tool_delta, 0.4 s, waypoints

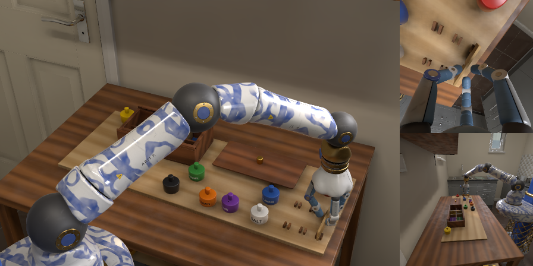R 280 995 1010, 1 100 0, 89 -1 -45, 20, tips 0 -18 147, 15 9 147, -16 9 147. Base. Camera 1050, -1 60 80, 100 2 0

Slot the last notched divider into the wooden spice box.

R499499516500500500484t500509500i493496500m508495500 B500500500
